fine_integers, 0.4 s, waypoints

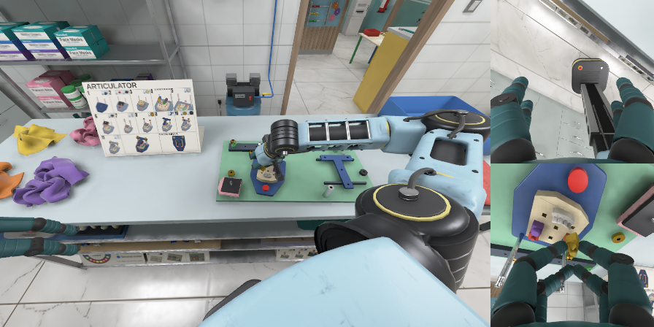R 427 -318 100, 44 -11 -89, 25 97 1, 12, tips 19 -14 131, 19 15 131, -19 8 129, -19 -4 128. L 350 216 275, 0 0 -100, 0 -100 0, 112, tips 19 66 131, 19 -66 131, -19 -66 131, -19 66 131. Base. Head -33 50. Camera 117 -43 573, 54 -35 -76, -55 -84 0
42703,-31769,10033,3316,26477,-721,1233,1863,-1354,13075,1857,1498,13086,-1857,764,12886,-1857,-448,12835,34981,21624,27495,31411,16,-32,11170,1858,6610,13104,1857,-6607,13105,-1857,-6607,13105,-1857,6614,13101,0,0,0,-5803,8677

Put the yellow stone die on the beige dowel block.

42980,-31711,9633,3313,26490,-708,27,1863,-652,12836,1857,203,12581,-1857,78,12598,-1857,54,12596,34964,21648,27494,31410,20,-41,11170,1858,6610,13104,1857,-6607,13105,-1857,-6607,13105,-1857,6614,13101,2,9,2,-5800,8678
